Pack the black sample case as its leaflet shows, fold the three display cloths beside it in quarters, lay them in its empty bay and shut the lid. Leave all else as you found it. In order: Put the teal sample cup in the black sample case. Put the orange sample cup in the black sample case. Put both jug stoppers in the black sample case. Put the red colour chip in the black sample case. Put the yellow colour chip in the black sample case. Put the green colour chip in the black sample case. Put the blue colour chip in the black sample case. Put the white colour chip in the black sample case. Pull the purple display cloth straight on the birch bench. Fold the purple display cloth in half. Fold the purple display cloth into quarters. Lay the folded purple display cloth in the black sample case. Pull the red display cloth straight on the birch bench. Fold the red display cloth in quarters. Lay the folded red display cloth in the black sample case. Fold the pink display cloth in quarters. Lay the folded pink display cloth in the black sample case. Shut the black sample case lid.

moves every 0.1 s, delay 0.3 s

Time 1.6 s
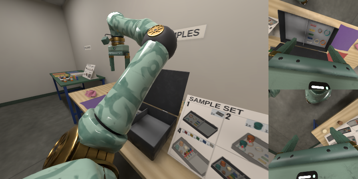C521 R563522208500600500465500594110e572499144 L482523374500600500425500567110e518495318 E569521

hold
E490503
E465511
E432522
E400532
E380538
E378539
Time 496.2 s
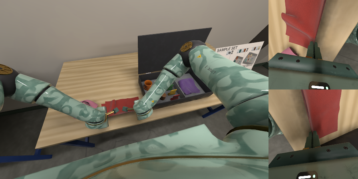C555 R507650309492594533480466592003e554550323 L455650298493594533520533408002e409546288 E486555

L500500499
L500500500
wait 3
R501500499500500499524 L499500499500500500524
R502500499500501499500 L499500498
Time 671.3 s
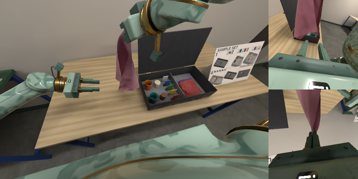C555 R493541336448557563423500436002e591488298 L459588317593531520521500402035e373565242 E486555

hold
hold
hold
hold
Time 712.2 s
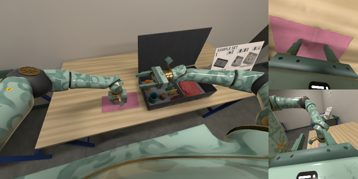C555 R505583320402500479479499598062e616560295 L476648324500600499401499483077e424553292 E486555

L500499499
L500499499501500499500
hold
L500500500
L500502501
L500504502
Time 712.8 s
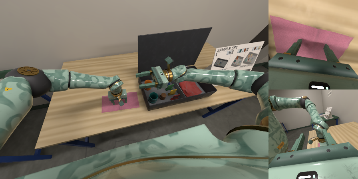C555 R505583321402500479479499598062e616560295 L476648323500600500401500483077e424553292 E486555

L499505502
L499504501
L500503501
hold
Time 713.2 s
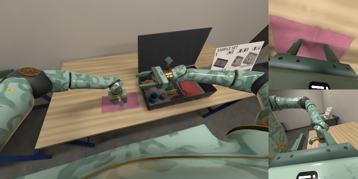C555 R505583320402500479479499598062e616560295 L476649324500600500401500483077e424554292 E486555

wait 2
L500500499
L500502499
hold
L500502500
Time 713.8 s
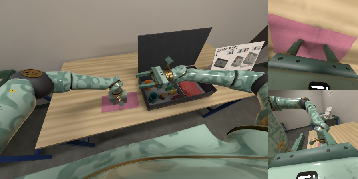C555 R505583321402500479479499598062e616560295 L476650325500600500401500483077e425555292 E486555

L499502500
L500502500
L500503500
hold
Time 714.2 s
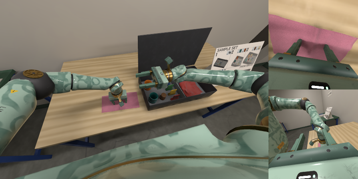C555 R505583321402500479479499598062e616560295 L476651325500600500401500483077e425555292 E486555

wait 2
L499503499500500500490
L499502499500500500490
L500502500500500500490
L500503500500500500490
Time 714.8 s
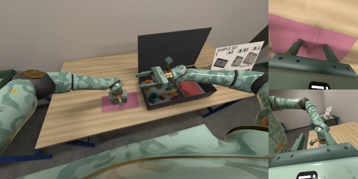C555 R505583321402500479479499598062e616561295 L476651325500600500401500483076e425555292 E486555

L500503499500500500490
L499503499500500500490
L499502500500500500490
L499503500500500500490
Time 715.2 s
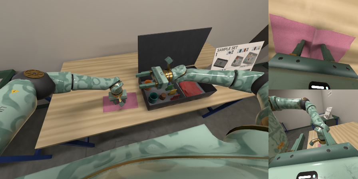C555 R505583321402500479479499598062e616560295 L476651325500600500401500483057e425556292 E486555

hold
hold
hold
hold
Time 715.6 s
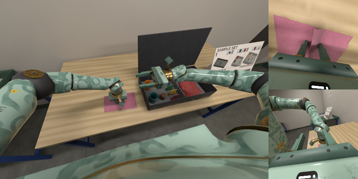C555 R505583321402500479479499598062e616560295 L476651325500600500401500483038e425556292 E486555

L500502499500499500503
hold
L500502500500500500500
L499502500500500500497
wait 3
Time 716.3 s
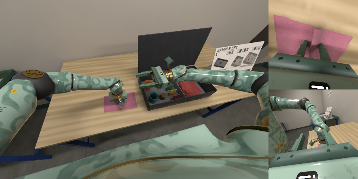C555 R505583321402500479479499598062e616560295 L476651325500600500401500483041e425555292 E486555

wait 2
L500503499500500500490
L500503499500500500490
L500502499500500500490
L500502499500500500490
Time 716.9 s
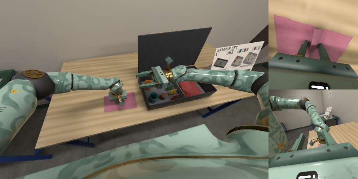C555 R505583321402500479479499598062e616560295 L476651325500600500402500483028e425556292 E486555

L499503500500500500491
L499502500500500500491
L499502500500500500491
hold
L499503499500500501495
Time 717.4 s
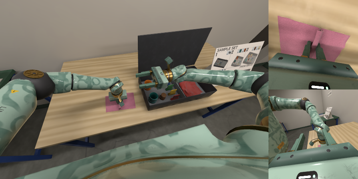C555 R505583321402500479479499598062e616560295 L476651325500600500402500483019e425556292 E486555

L499503499500500501495
hold
hold
L499502499
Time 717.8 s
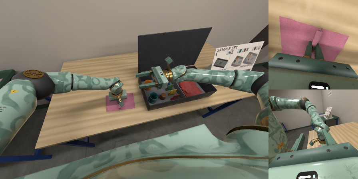C555 R505583321402500479479499598062e616560295 L476651325500600500401500483006e425555292 E486555

L499502499500500500490
hold
hold
hold
hold
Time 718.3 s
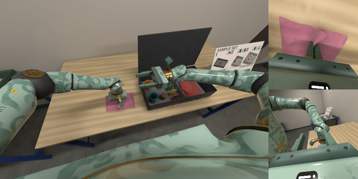C555 R505583321402500479479499598062e616560295 L476651325500600500402500483004e425555292 E486555

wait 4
L500501499
L500500499
L500497499
L500493499
L500489499
L499487500
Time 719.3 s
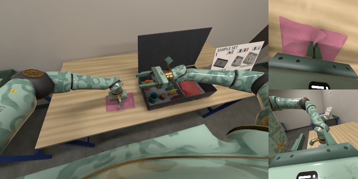C555 R505583320402500479479499598062e616560295 L476651325500600500401500483003e425555292 E486555

L499484500
L500482500
L500482500
L500482500
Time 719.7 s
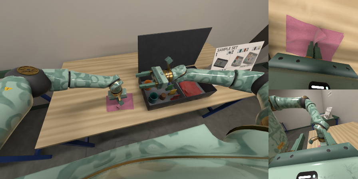C555 R505583320402500479479499598062e616560295 L476646324500600500401500483003e423551292 E486555

L500482499
L500482499
L500482499
L500482500
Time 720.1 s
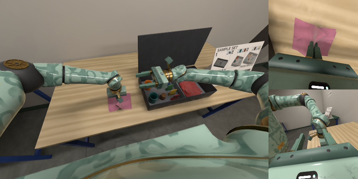C555 R505583321402500479479499598062e616560295 L476638325500600500401500483003e421545293 E486555

L500482500
L500482500
L501483499
L500482500
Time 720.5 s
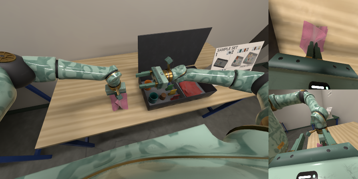C555 R505583321402500479479499598062e616560295 L476630324500600500401500483003e420540293 E486555

L500482500
L500482500
L500482499499500500500
L499482499499499500500
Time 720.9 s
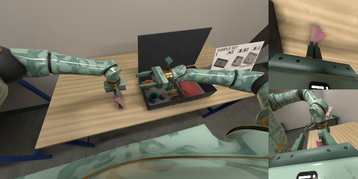C555 R505583320402500479479499598062e616560295 L476623325500600500401500483003e419535292 E486555

L499482498499496500500
L499482498500493500500
L498482497500491500500
L497482496499489500500
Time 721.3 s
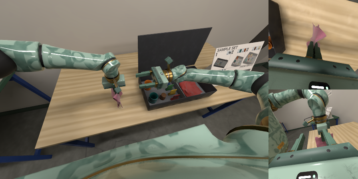C555 R505583320402500479479499598062e616560295 L475615324500600500402500482003e418530291 E486555

L496482496499487499500
L496481496499485499500
L496481495499485500500
L496482494499485500500
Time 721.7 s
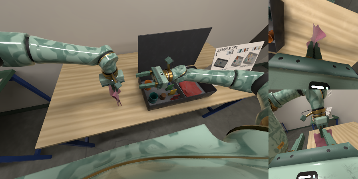C555 R505583321402500479479499598062e616560295 L474607323500600499405500467003e415525290 E486555

L496482495499485499500
L496482495499484499500
L496482495498484500500
L497482495498485500500
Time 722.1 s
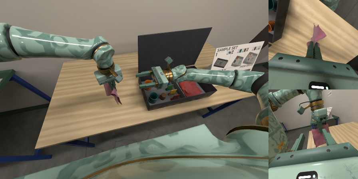C555 R505583321402500479479499598062e616560295 L473599321502600498415500447003e411521288 E486555

L497482496499485499500
L496483496500485499500
L496484495499484499500
L497484495499484499500
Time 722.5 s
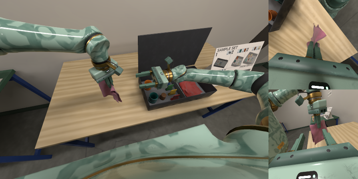C555 R505583320402500479479499598062e616560295 L471592319503600497430500429003e408517285 E486555

L497485496499485499500
L497485496500485499500
L497485497500485498500
L496486497500485498500
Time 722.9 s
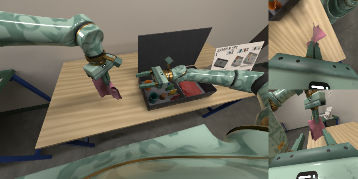C555 R505583321402500479479499598062e616560295 L469585318506600497449500414003e405514282 E486555

L497486496499484499500
L497486496499484499500
L497486497500485498500
L497486497500485498500
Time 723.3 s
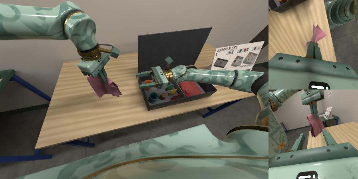C555 R505583321402500479479499598062e616560295 L468579316508600498470501405003e402512280 E486555

L497486496499485499500
L497486496499485499500
L497487497500486499500
L497488497500487499500
